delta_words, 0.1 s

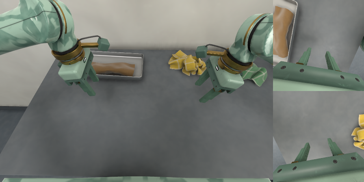R 225 347 244, -17 99 2, 7 -1 100, 61. L -144 327 251, 14 99 0, -1 0 -100, 49. Base. Head 0 55. Camera 1317, 0 82 57, 100 0 0

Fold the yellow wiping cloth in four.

R right 2 tipaway 0 L right 2 tipaway 0 B500465499
